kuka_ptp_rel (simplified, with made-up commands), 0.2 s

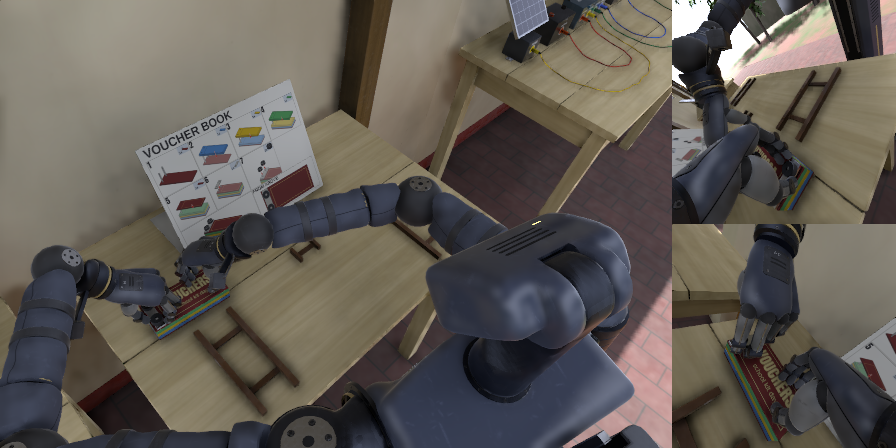R joints 82 -8 -94 71 -120 52 -133, 521 235 54, -4 8 -100, 73 69 3, 34, tips 14 24 122, 21 73 125, 4 74 124, -12 75 122, -27 77 109. L joints 73 65 -79 82 124 -83 -92, 482 336 61, 2 -5 -100, 23 97 -4, 25, tips 15 -27 124, 23 -67 125, 6 -67 125, -10 -40 65, -21 -39 59. Torso joints 620. Base. Camera -34 313 928, 52 -37 -77, -47 -88 10

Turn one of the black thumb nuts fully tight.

R: GRIP(31.9)
R: SET_thumb({thumb_x -0.3, thumb_y 3.1, thumb_z -0.5})
R: SET_index({index_x 0.0, index_y -1.0, index_z 0.0})
L: PTP_REL {A1 -0.26, A2 0.63, A3 0.12, A4 0.69, A5 0.11, A6 1.19, A7 1.36}
L: GRIP(25.5)
L: SET_index({index_x 0.0, index_y -1.1, index_z 0.0})
L: SET_middle({middle_x 0.2, middle_y -1.1, middle_z 0.2})
